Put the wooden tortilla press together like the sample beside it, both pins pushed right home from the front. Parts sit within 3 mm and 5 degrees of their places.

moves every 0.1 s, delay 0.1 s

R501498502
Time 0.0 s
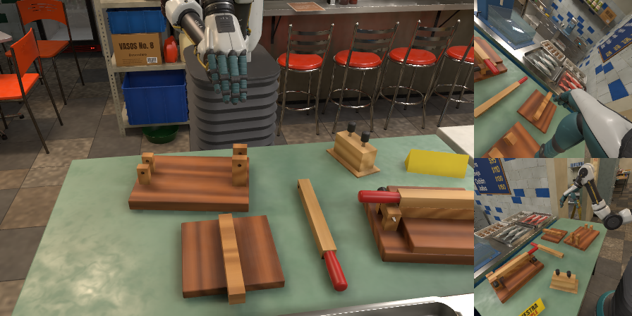C534 R498580432500600500522500402096t515488623i521606624m504606625r487607622l472604602e492595501

B500498504
R501498501 B499494513
B498488526
B497483538
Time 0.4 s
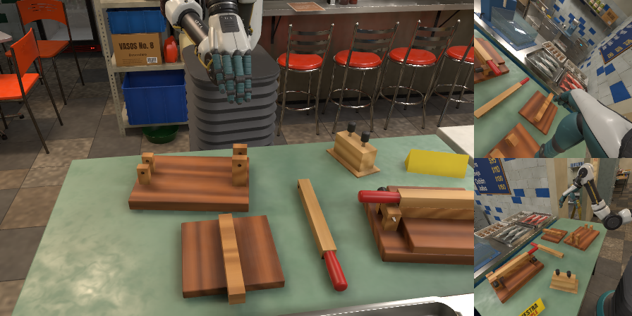C534 R500580432500600500524500403096t515488623i521606624m504606625r487607622l472604602e492595501

B497478549
B497473559
B497469567
B496467573
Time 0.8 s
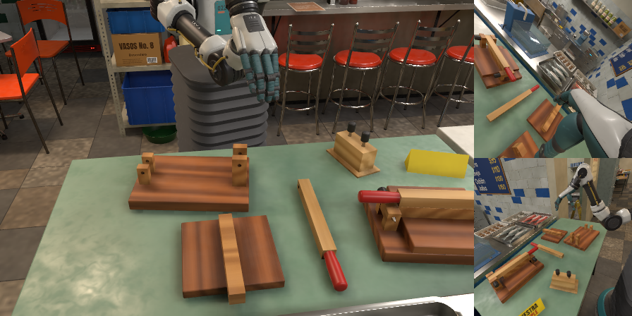C534 R514580434500600500539500408096t515488623i521606624m504606625r487607622l472604602e494595500

B496466575
B496465576
B497466575
B497468571
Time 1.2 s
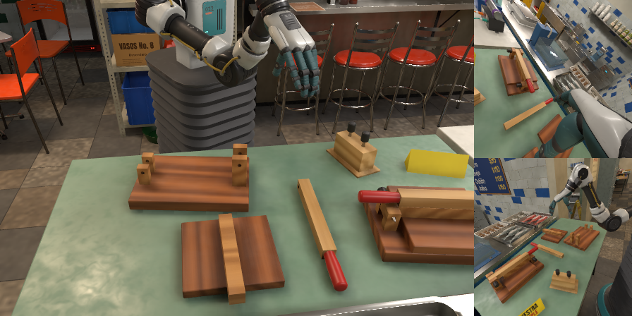C534 R532580440500600500559500419096t515488623i521606624m504606625r487607622l472604602e499595500

B497471564
B497474557
B497479548
B498485535
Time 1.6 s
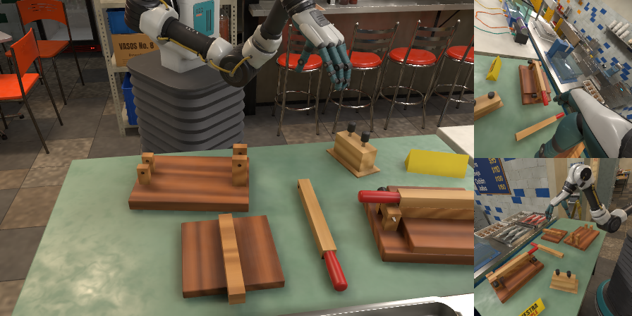C534 R547580447500600500573500432096t515488623i521606624m504606625r487607622l472604602e503595501

B498490523
B499496509
hold
hold
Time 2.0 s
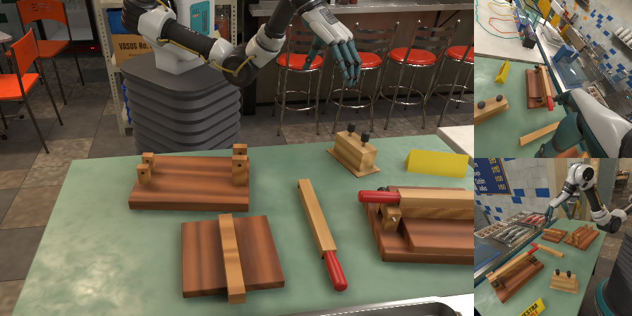C534 R551580450500600500577500436096t515488623i521606624m504606625r487607622l472604602e504595501

hold
hold
hold
Rr500499500
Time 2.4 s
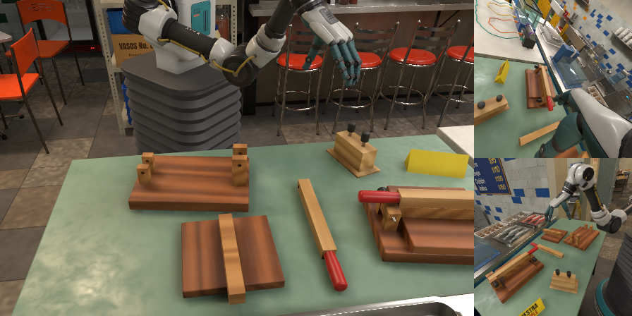C534 R551580450500600500577500436096t515488623i521606624m504606625r487607622l472604602e504595501

Ri501500500m501500500r500482501l500495503
Ri502500500r501452490l503467506
Ri502500500m502500500r502439461l507440489
R500498502r502458450l507444459
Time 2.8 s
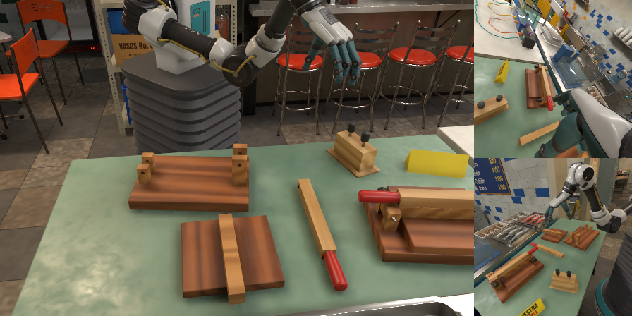C534 R551580450500600500577500436096t515488623i523605624m505606625r488569617l474581609e504595501

Rr501484463l502473455
Rr501498482l501496474
Rl500501493
R500499501t500504501i500494501m500495500r500500495l501500496
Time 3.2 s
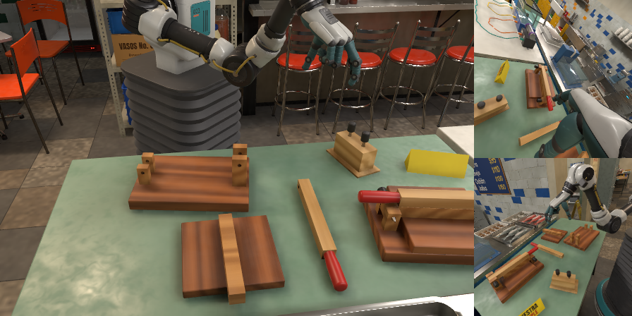C534 R551580450500600500577500436096t515488623i523606624m506606625r490540569l478539564e504595501

R498502495499498501500t500512501i500485501m500488500
R495507487499496503500t500512501i501486501m500488500
R489514472498493506500t500513500i501489500m500488500l500500499
R483519459498491508500t500512500i500489500m500488500
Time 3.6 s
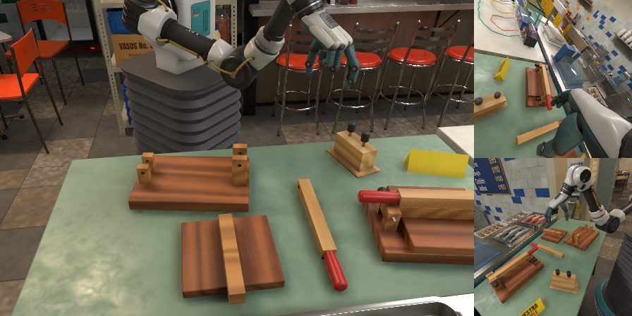C534 R550582446497600499579502439078t515500624i524591626m506594625r490540566l479539560e503595499

R475523449498490509500t500513500i500489500m500488500
R469524445498490509500t500513500i500489500m500488500
R463524444498490508500t500504500i500495500m500495500
R460523447499490507500t500503500i500497500m500495500
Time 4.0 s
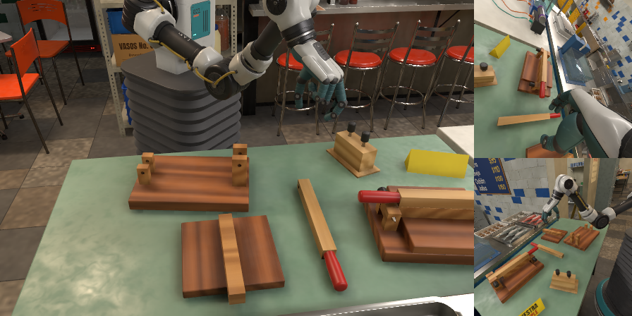C534 R538592425484599496586511451048t515515624i524577626m506579625r490540566l479539560e493597484

R457523450500489505500t500498500m500499500
R455524453502488504500t500506499i500495499m500496499l500500499
R453527456503485502500t500503500i500499500m500498500
R453530459504481500500t500507499i499497499m500496499
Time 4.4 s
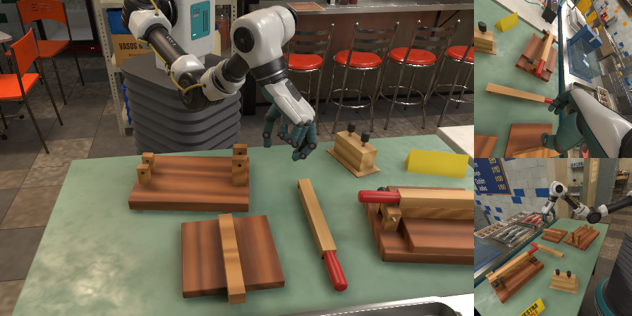C534 R520603404478597494592519466042t515518624i524573625m506576625r490540566l478539560e478598469

R456534466506478495500t500500501i500502500m500500501l501500500
R459537473507476490500t500499500m500501500
R466540481506478488500
R473541487505482487500
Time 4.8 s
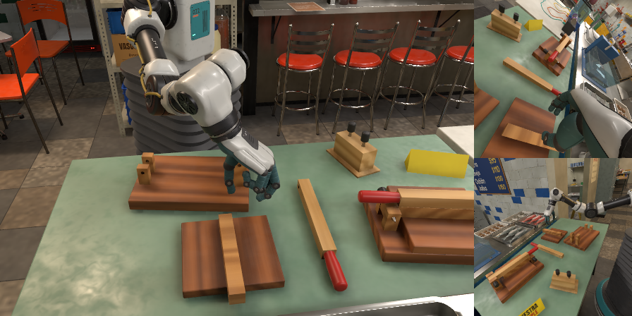C534 R502619390488599497599512498041t515519624i524575625m506575625r490540566l479539559e459597458

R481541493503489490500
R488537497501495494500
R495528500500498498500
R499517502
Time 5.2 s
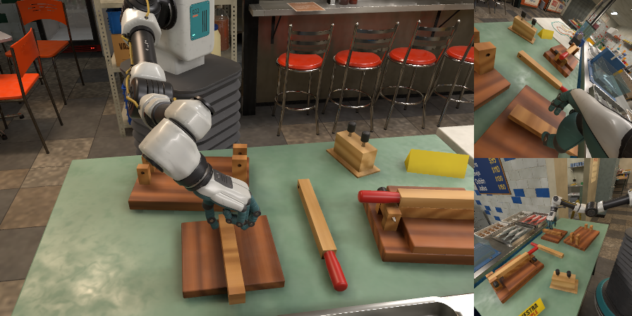C534 R495635387500600500599500512042t515519624i524575625m506575625r490540566l479539559e449598456

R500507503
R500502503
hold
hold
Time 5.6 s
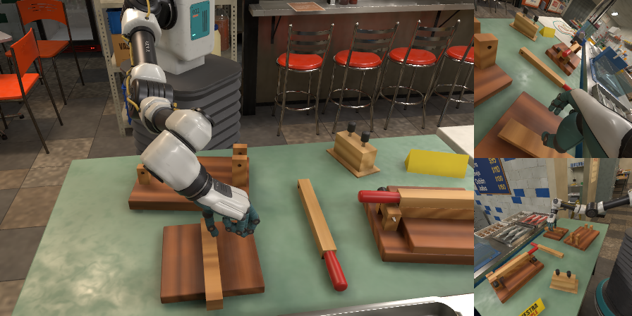C534 R495639387500600500599500513042t515519624i524575625m506575625r490540566l479539559e448600456

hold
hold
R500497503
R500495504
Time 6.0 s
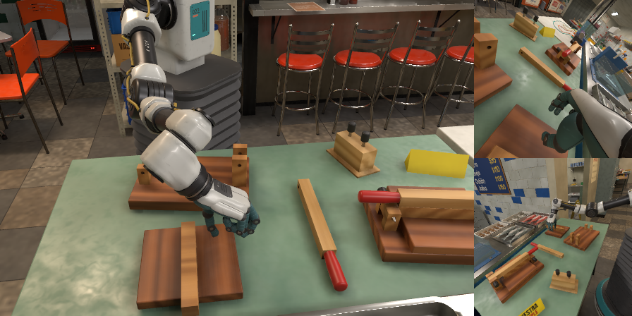C534 R495639387500600500599500512042t515519624i524575625m506575625r490540566l479539559e449599456

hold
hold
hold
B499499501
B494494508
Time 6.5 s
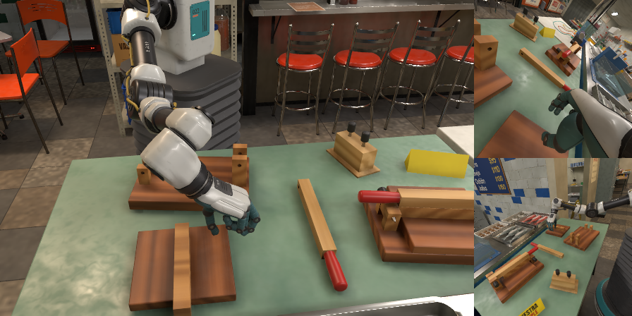C534 R495638387500600500599500513042t515519624i524575625m506575625r490540566l479539559e448600456

B487487519
B481480529
B477475535
B476474535
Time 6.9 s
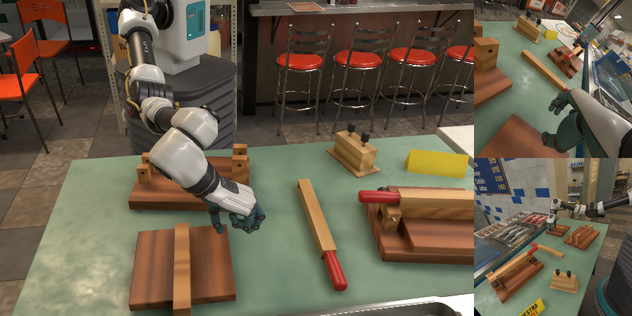C534 R498638389500600500598500518042t515519624i524575625m506575625r490540566l479539559e447600455

B478477531
B485485522
B493493511
hold
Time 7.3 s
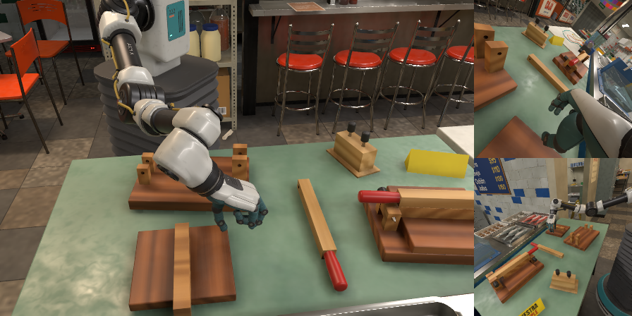C534 R500638391500600500596500526042t515519624i524575625m506575625r490540566l479539559e445600453

hold
hold
hold
hold
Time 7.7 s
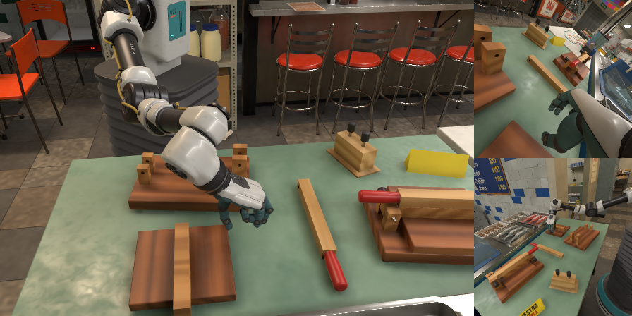C534 R502638392499600500596501527042t515519624i524575625m506575625r490540566l479539559e445600453

hold
hold
hold
hold
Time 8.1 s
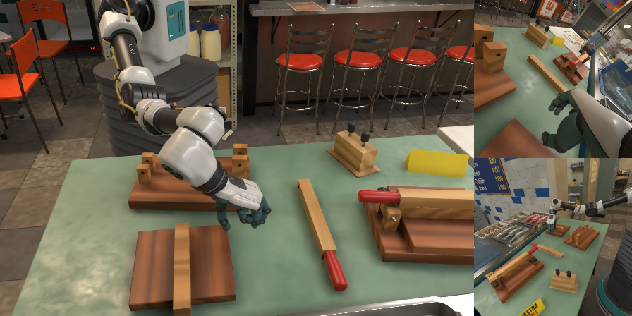C534 R501638392500600500596500527042t515519624i524575625m506575625r490540566l479539559e444600453

hold
R494498500500501500500
R488498497500502500500
R480499493500503500500
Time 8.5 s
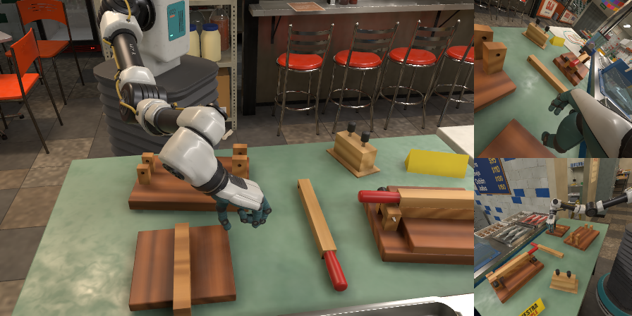C534 R501638391500600500596500526042t515519624i524575625m506575625r490540566l479539559e444600453

R473500491500504500500
R469501489500504500500
R468500488499505500500
R468500488499505500500
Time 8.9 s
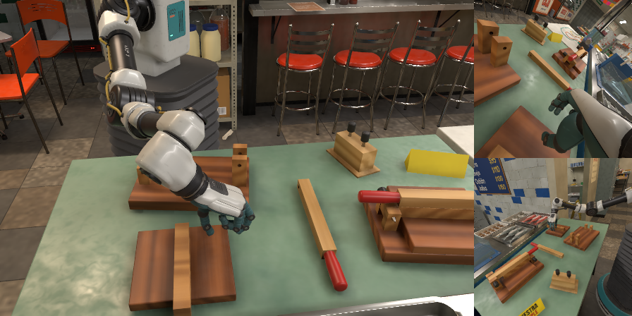C534 R491639387499600500598500522042t515519624i524575625m506575625r490540566l479539559e436601451

R468500489500505500500
R469500489500505499500
R471501489500504499500
R478506492500503500500
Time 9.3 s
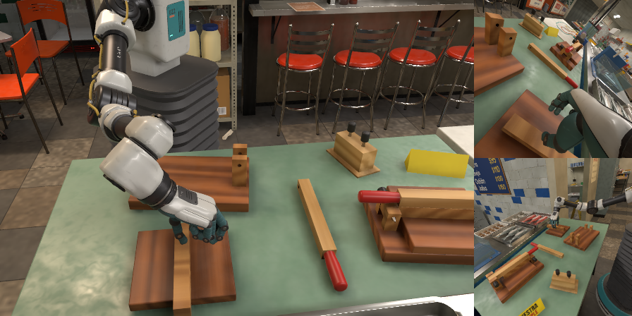C534 R478640382500600500599500515042t515519624i524575625m506575625r490540566l479539559e426601449

R484510496
R493514500500501500500
R497515501
R500513502
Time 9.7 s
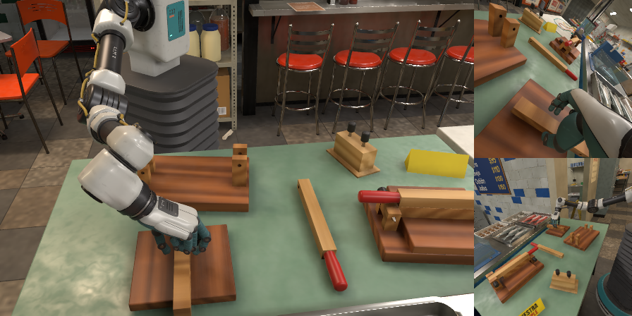C534 R471644379500600500599500512042t515519624i524575625m506575625r490540566l479539559e422601449

R500508502
hold
R499499503
hold
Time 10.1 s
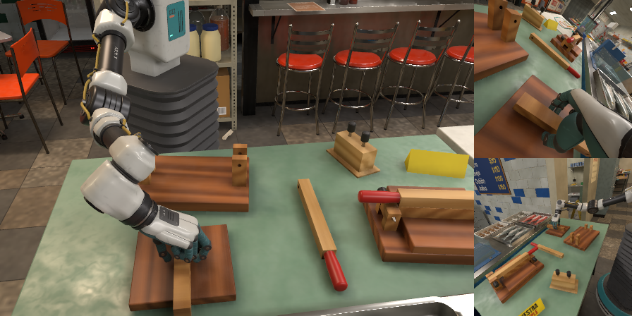C534 R471649379500600500599500511042t515519624i524575625m506575625r490540566l479539559e423602449

hold
hold
Rt500505500i500496500m500496500
hold
Ri500495500m500496500
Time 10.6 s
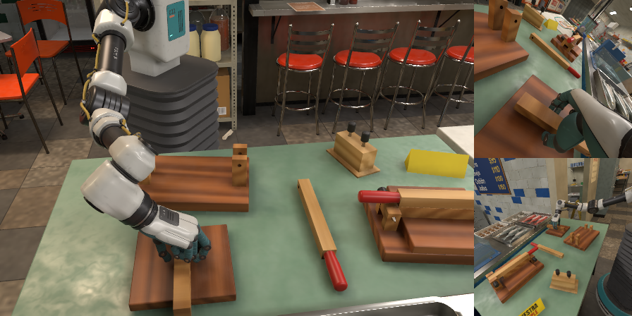C534 R471649379500600500599500511040t515520624i524574625m506574625r490540566l479539559e423602449

Rt500503500i500496500m500496500
Rt500503500i500496500m500496500
Rt500503500i500496500m500496500
Rt500503500i500501500m500501500
